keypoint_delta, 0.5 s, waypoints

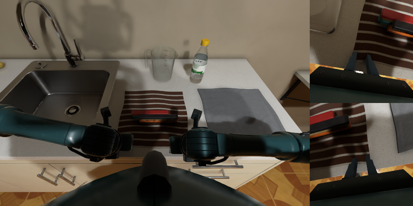R 98 481 235, 0 90 43, 100 0 1, 26. L -121 481 242, 0 91 42, 100 0 -1, 27. Base. Head 0 48. Camera 1408, 0 74 67, 100 0 0

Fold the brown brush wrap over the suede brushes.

R496502501514501498489501497 L503503500485500498516500498 B500500500
